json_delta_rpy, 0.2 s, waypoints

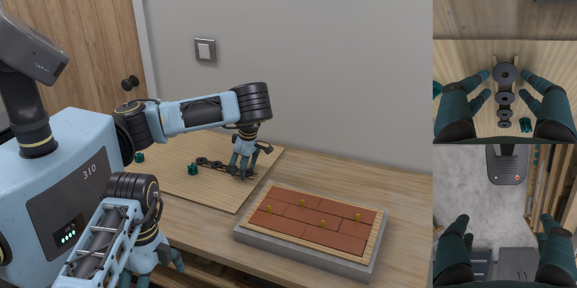R 284 -20 212, 0 0 -100, 0 100 0, 112, tips 19 -66 131, 19 66 131, -19 66 131, -19 -66 131. L 154 625 30, -16 0 -99, -2 -100 0, 50, tips 19 33 131, 19 -33 131, -19 -33 131, -19 33 131. Base. Camera 676 -406 832, -44 73 -52, 88 47 -7

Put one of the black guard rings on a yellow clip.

{"right": {"position": {"x": 0.2, "y": -0.2, "z": -0.2}}, "left": {"position": {"x": 0.4, "y": 0.0, "z": 0.2}, "grip": 0.28, "thumb": {"thumb_x": 0.0, "thumb_y": -12.0, "thumb_z": 0.0}, "index": {"index_x": 0.0, "index_y": 12.0, "index_z": 0.0}, "middle": {"middle_x": 0.0, "middle_y": 12.0, "middle_z": 0.0}, "ring": {"ring_x": 0.0, "ring_y": -12.0, "ring_z": 0.0}}}
